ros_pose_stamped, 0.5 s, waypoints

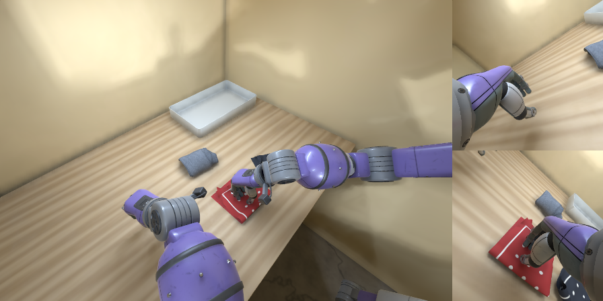R 545 -22 17, -11 0 -99, 99 -1 -11, 20, tips 15 29 124, 21 64 125, 4 63 125, -13 65 122. L 707 201 78, 20 1 -98, -98 -6 -20, 35, tips 15 -22 124, 21 -72 125, 4 -72 125, -12 -72 121. Base. Camera 398 293 596, 40 -56 -72, -81 -59 2
right_pose: {position: {x: 0.5452, y: -0.0222, z: 0.0171}, orientation: {x: -0.711, y: -0.701, z: 0.039, w: 0.040}}
right_gripper: {position: 0.0195}
right_thumb: {thumb_x: 0.0151, thumb_y: 0.0290, thumb_z: 0.1241}
right_index: {index_x: 0.0213, index_y: 0.0636, index_z: 0.1252}
right_middle: {middle_x: 0.0041, middle_y: 0.0634, middle_z: 0.1251}
right_ring: {ring_x: -0.0127, ring_y: 0.0650, ring_z: 0.1215}
left_pose: {position: {x: 0.7067, y: 0.2015, z: 0.0779}, orientation: {x: -0.723, y: 0.684, z: -0.070, w: 0.072}}
left_gripper: {position: 0.0349}
left_thumb: {thumb_x: 0.0151, thumb_y: -0.0219, thumb_z: 0.1240}
left_index: {index_x: 0.0214, index_y: -0.0716, index_z: 0.1252}
left_middle: {middle_x: 0.0040, middle_y: -0.0720, middle_z: 0.1251}
left_ring: {ring_x: -0.0121, ring_y: -0.0724, ring_z: 0.1214}
base: {forward: 0.0000, left: 0.0000, turn_left: 0.000}

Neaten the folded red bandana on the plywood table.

right_pose: {position: {x: 0.4968, y: -0.0164, z: 0.0163}, orientation: {x: -0.711, y: -0.701, z: 0.044, w: 0.045}}
right_gripper: {position: 0.0204}
right_thumb: {thumb_x: 0.0147, thumb_y: 0.0287, thumb_z: 0.1241}
right_index: {index_x: 0.0203, index_y: 0.0648, index_z: 0.1252}
right_middle: {middle_x: 0.0041, middle_y: 0.0646, middle_z: 0.1258}
right_ring: {ring_x: -0.0128, ring_y: 0.0651, ring_z: 0.1215}
left_pose: {position: {x: 0.7072, y: 0.2013, z: 0.0776}, orientation: {x: -0.723, y: 0.684, z: -0.070, w: 0.072}}
left_gripper: {position: 0.0351}
left_thumb: {thumb_x: 0.0152, thumb_y: -0.0216, thumb_z: 0.1240}
left_middle: {middle_x: 0.0040, middle_y: -0.0723, middle_z: 0.1251}
left_ring: {ring_x: -0.0121, ring_y: -0.0724, ring_z: 0.1213}
base: {forward: 0.0000, left: -0.0001, turn_left: 0.000}
